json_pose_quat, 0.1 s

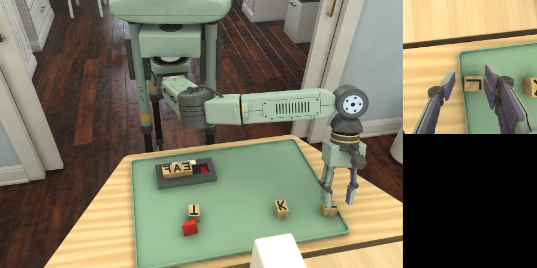R 710 455 76, 39 3 -92, 8 -100 1, 48. Base. Camera 1259 126 750, -76 -2 -65, -2 100 0
{"arm": {"position": [0.710, 0.455, 0.076], "rotation": [0.005, -0.979, -0.042, -0.199], "gripper": 0.048}, "base": [0.000, 0.000, 0.000]}

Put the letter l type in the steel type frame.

{"arm": {"position": [0.711, 0.454, 0.075], "rotation": [0.009, -0.979, -0.040, -0.201]}}
